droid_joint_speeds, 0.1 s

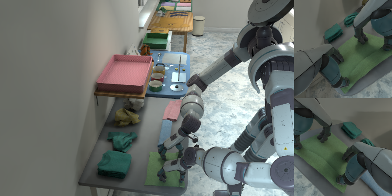R joints 56 10 -86 102 10 -84 75, 480 224 765, -6 -1 -100, 97 25 -6, 68, tips 22 14 153, 30 102 154, 6 102 154. L joints 16 74 -42 119 23 -42 57, 466 386 765, -6 0 -100, -99 10 6, 68, tips 21 -13 152, 30 -102 154, 6 -102 154. Torso joints 535. Base. Camera 456 1285 1892, 13 -82 -56, -99 -15 -1

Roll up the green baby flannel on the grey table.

[0.02, 0.01, 0.03, 0.06, 0.02, -0.06, -0.02, 0.52, 0.000, 0.069, 0.000, 0.000, -0.035, 0.005, 0.000, -0.027, -0.001, 0.00, 0.06, 0.02, 0.07, 0.04, -0.03, 0.02, 0.51, 0.005, -0.071, 0.000, 0.000, 0.035, 0.000, -0.001, 0.026, -0.002, 0.000, 0.000, 0.000, 0.00]
